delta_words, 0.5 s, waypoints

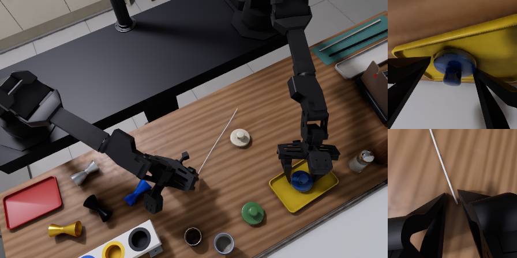R -60 811 275, 51 85 16, 76 -35 -55, 18. L 243 806 255, -4 84 -54, 100 2 -5, 66. Camera 826, -6 88 46, 100 7 0

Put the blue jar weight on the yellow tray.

R left 8 up 35 away 6 tipaway 1 tipleft 3 open 1 L up 34 away 4 tipaway 3 close 1
